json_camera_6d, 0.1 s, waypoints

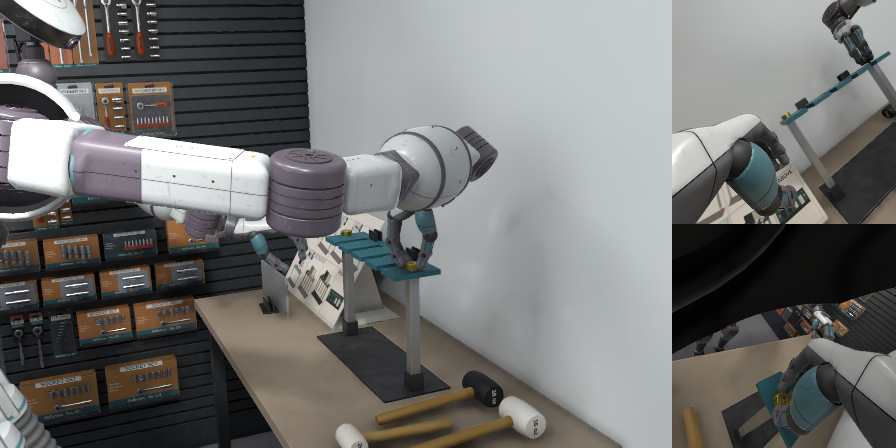R 157 73 1475, 3 98 21, -82 -10 57, 20, tips 22 37 153, 30 78 155, 5 78 154. L -114 92 1852, 59 77 23, -80 60 4, 34, tips 21 -31 153, 29 -85 154, 6 -85 154. Base. Camera 693, -4 -98 -22
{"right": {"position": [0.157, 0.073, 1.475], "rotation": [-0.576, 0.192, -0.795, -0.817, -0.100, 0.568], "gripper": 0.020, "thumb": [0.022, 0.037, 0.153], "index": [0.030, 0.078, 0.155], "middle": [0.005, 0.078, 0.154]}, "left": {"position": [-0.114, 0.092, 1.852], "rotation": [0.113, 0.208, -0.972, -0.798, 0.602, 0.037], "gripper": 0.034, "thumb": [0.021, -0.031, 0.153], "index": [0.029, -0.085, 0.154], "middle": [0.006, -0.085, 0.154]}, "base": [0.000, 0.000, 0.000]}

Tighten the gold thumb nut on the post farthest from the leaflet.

{"right": {"position": [0.156, 0.073, 1.475], "rotation": [-0.653, 0.176, -0.737, -0.757, -0.114, 0.643], "gripper": 0.005, "thumb": [0.022, 0.043, 0.152], "index": [0.030, 0.075, 0.155], "middle": [0.005, 0.077, 0.154]}, "left": {"position": [-0.114, 0.093, 1.852], "rotation": [0.119, 0.209, -0.971, -0.803, 0.595, 0.030], "gripper": 0.035, "thumb": [0.022, -0.031, 0.153], "index": [0.029, -0.085, 0.154], "middle": [0.006, -0.085, 0.154]}, "base": [0.000, 0.000, 0.000]}
